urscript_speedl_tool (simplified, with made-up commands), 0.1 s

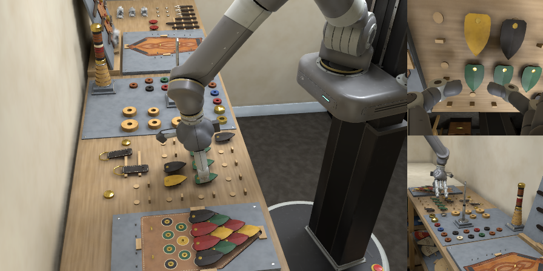R 8 808 963, 14 99 6, -15 -4 99, 40, tips 0 -33 158, 30 125 157, 0 30 161, -30 123 159. Base. Camera 861, 1 59 81, 100 -2 0

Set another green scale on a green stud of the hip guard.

speedl(in_tool([0.010, -0.006, 0.099, 0.02, -0.04, -0.01]), a=5)
rq_move(188)
set_thumb([0.000, 0.000, 0.000])
set_index([0.000, 0.000, 0.000])
set_middle([0.000, 0.000, 0.000])
set_ring([0.000, 0.000, 0.000])
set_base([0.000, 0.000, 0.00])
